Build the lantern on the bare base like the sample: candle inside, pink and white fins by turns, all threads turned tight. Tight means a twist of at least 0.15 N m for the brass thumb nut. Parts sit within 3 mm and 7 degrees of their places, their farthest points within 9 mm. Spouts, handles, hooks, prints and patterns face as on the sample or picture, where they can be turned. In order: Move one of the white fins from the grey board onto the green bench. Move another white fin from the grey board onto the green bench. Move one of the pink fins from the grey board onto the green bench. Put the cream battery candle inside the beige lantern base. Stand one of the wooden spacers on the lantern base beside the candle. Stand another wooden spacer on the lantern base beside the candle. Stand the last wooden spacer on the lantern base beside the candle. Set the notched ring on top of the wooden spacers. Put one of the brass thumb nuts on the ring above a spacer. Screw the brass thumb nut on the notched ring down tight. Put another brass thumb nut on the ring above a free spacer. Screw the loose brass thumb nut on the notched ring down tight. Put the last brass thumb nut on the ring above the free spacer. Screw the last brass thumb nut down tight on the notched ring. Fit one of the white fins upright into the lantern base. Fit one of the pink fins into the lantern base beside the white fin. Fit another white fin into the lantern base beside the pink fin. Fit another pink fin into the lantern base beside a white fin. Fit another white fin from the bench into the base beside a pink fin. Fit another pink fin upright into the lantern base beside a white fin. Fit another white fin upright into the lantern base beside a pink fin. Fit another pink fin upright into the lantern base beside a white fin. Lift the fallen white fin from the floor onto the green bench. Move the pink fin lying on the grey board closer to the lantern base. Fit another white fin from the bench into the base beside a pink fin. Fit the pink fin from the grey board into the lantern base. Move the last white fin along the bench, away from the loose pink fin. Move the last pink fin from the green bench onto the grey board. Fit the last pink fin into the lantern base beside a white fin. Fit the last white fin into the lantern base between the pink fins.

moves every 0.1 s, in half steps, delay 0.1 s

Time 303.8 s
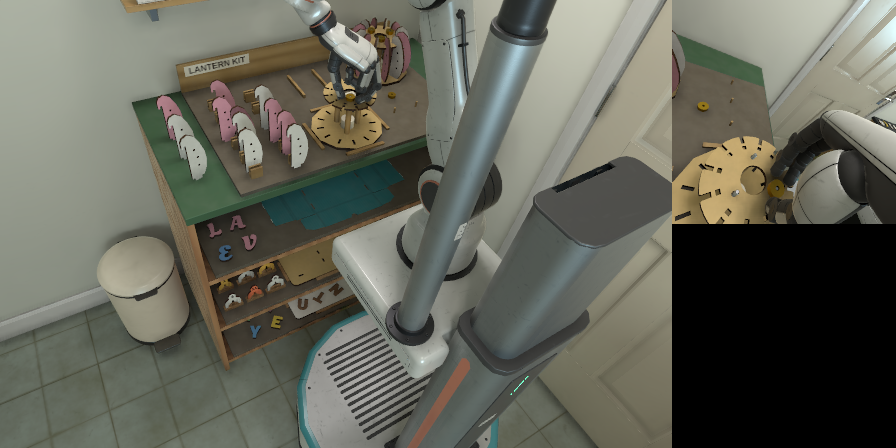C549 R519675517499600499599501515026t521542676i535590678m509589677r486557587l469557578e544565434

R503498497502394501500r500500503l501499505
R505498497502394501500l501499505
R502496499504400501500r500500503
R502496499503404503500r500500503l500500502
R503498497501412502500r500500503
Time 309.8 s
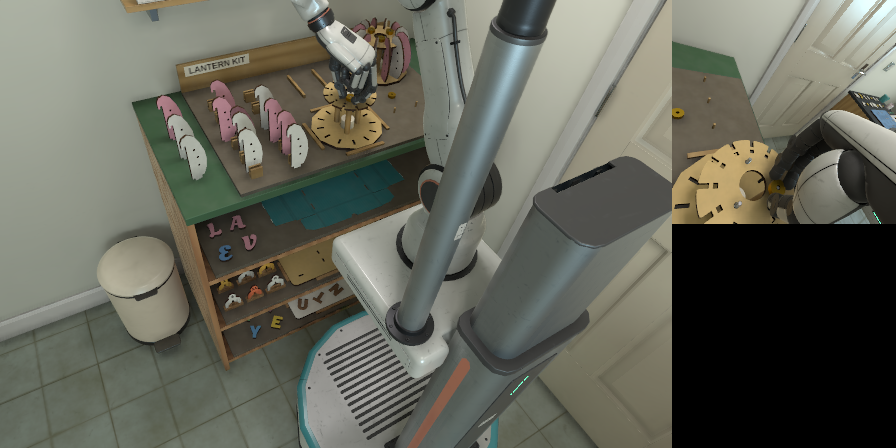C549 R518675518500600501589500454014t521548676i534584679m509582677r486558583l470558575e539573447

R502498499498570501500l500501497
R502498499498534501500r500502498l500501498
hold
hold
R501498498t501506499i499496499m500498500
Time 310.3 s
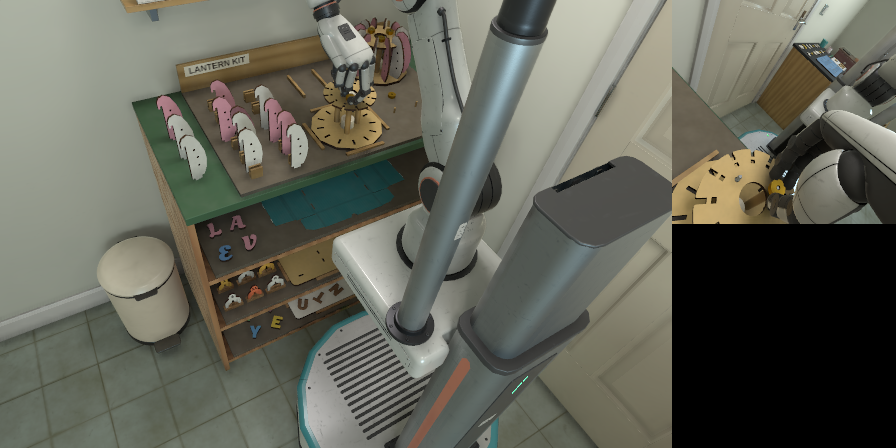C549 R518675518500600500570500429014t521548676i534584679m509582677r486560580l469560572e539576453

R501498498500498500500t500501500i500499500m500499500r500499501
R501498498500494500500t500499500i500501500m500501500
R501498498500490500500t500498500i500502500m500502500
R501496498499484502500t500498500i500502500m500503500
R502494499499476502500t500498500i500503500m500503500
R502496499502454501500t500498500i500503500m500503500
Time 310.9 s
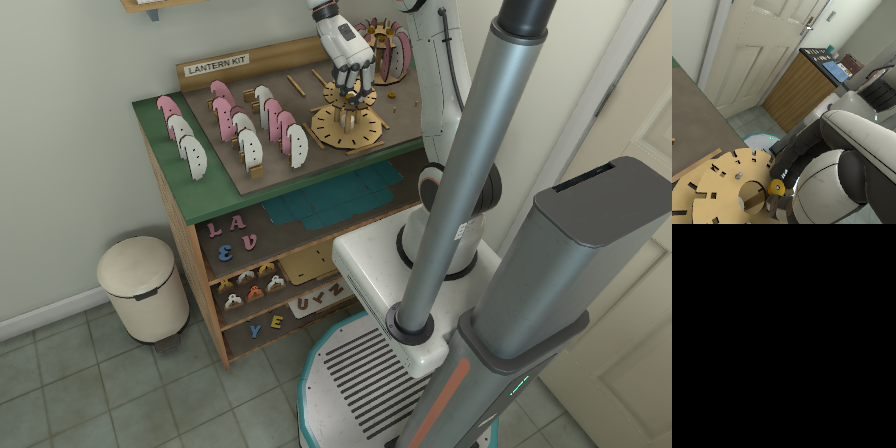C549 R518675518499600499577500436019t521545677i534587679m509585678r486559581l469560572e539575451

R501498496502432501500t500499500i500504500m500503500r500499503l500499502
R501498496500414500500i500502499m500503500l501497507
R502496499502400499500r500499508l500498505
R502496499502396499500l501498507
R503496497502394501500m500501500l501499506
